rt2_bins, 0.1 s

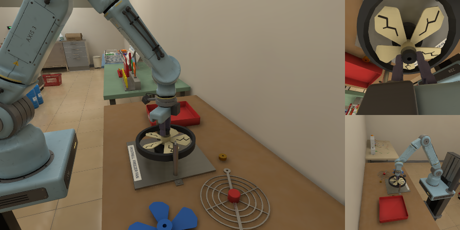R 518 -47 109, -1 0 -100, -67 -74 0, 27. Base. Camera 356 -621 429, 28 87 -41, 95 -31 -2

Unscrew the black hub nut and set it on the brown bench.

0 125 128 128 128 128 175 192 128 128 128
